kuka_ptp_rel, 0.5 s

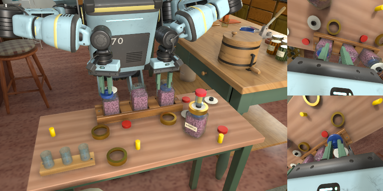R joints 127 37 -104 118 -83 80 -79, 420 -137 182, 1 -1 -100, -38 -93 0, 16. L joints 134 29 -115 117 100 -68 85, 411 103 160, 1 -1 -100, 3 -100 1, 38. Torso joints 440. Base. Camera 1166 -198 627, -81 23 -54, 27 96 0

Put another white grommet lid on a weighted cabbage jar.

R: PTP_REL {A1 0.72, A2 -16.19, A3 3.79, A4 -0.80, A5 2.77, A6 -0.97, A7 15.27}
R: GRIP(7.3)
L: PTP_REL {A1 -4.68, A2 12.50, A3 -6.96, A4 -1.90, A5 -7.84, A6 3.11, A7 -18.02}
